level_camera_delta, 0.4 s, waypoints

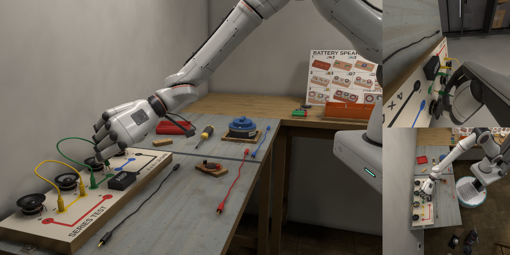R -252 354 890, -74 64 21, -34 -8 -94, 0, tips 25 52 154, 27 79 157, 9 64 89, -15 61 79, -32 60 72. Base. Camera 1232, -1 29 96, 100 2 0

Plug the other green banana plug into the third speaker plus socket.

R495514500500500500501t502509496i501491496m500500500r501500500l501500501
